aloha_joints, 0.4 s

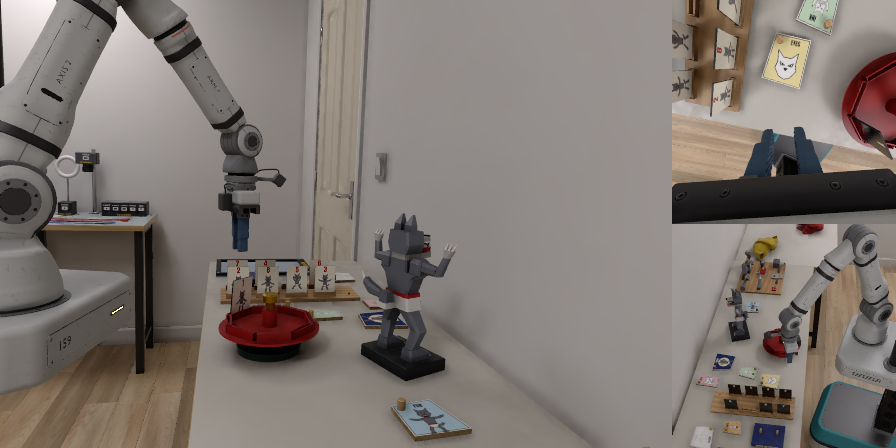R joints -48 18 122 -1 40 16, 344 316 162, 1 -1 -100, 54 -84 1, 22. Torso joints 505. Camera 579 -691 351, -3 99 -13, 100 3 5
[-0.843, 0.310, 2.134, -0.013, 0.698, 0.277, 0.20, 0.505]

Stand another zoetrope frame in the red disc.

[-1.013, 0.469, 1.948, -0.001, 0.722, 0.727, 0.20, 0.505]
